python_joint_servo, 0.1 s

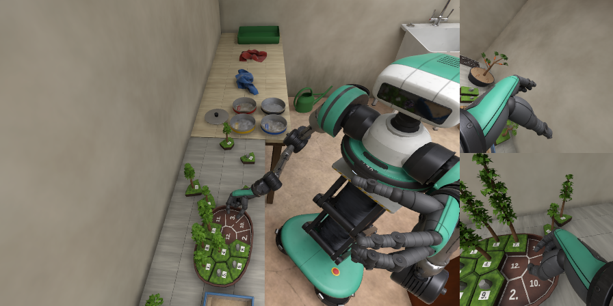R joints 7 29 -20 117 -13 -75 109, 524 -241 89, 59 28 -76, 42 -91 -1, 18, tips 15 24 124, 15 70 126, 7 43 71, -10 41 65, -22 40 57. L joints 71 12 -6 116 23 -86 93, 524 130 681, 61 -79 -2, -79 -60 -13, 96, tips 15 12 123, 21 -106 124, 4 -106 125, -13 -107 122, -28 -104 102. Torso joints 296. Base. Camera 763 171 1001, -34 -58 -74, -83 56 -5
right.servo_j([0.118, 0.507, -0.345, 2.042, -0.220, -1.305, 1.909])
right.gripper.move(0.018)
right.move_thumb(0.015, 0.024, 0.124)
right.move_index(0.015, 0.070, 0.126)
right.move_middle(0.007, 0.043, 0.071)
right.move_ring(-0.010, 0.041, 0.065)
right.move_little(-0.022, 0.040, 0.057)
left.servo_j([1.243, 0.205, -0.100, 2.030, 0.407, -1.495, 1.632])
left.gripper.move(0.096)
left.move_thumb(0.015, 0.012, 0.123)
left.move_index(0.021, -0.106, 0.124)
left.move_middle(0.004, -0.106, 0.125)
left.move_ring(-0.013, -0.107, 0.122)
left.move_little(-0.028, -0.104, 0.102)
torso.move(0.296)
base.move(0.000, 0.000, 0.000)

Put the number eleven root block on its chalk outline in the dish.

right.servo_j([0.018, 0.603, -0.224, 2.065, -0.138, -1.226, 1.921])
right.move_index(0.015, 0.069, 0.126)
right.move_middle(0.007, 0.043, 0.073)
right.move_ring(-0.010, 0.041, 0.066)
right.move_little(-0.021, 0.040, 0.059)
left.servo_j([1.245, 0.205, -0.101, 2.029, 0.406, -1.496, 1.632])
